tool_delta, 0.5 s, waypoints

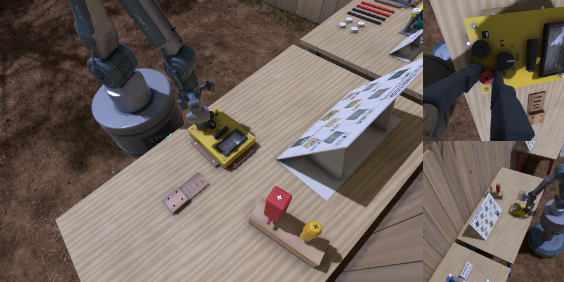R -121 639 486, 6 99 -11, 27 -12 -95, 27. Base. Camera 697, -11 84 54, 99 13 0

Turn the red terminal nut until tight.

R496498501499497529515 B500500500
